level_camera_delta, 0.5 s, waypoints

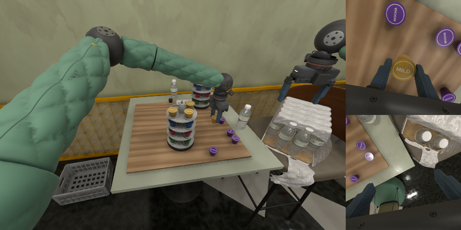R 474 265 458, 0 100 0, 99 0 -14, 110. L 234 469 612, 0 100 0, 31 0 -95, 42. Base. Camera 566, 0 59 81, 100 1 0

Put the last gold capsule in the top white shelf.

R500500500500500500500 L440417504500458500495 B500500500
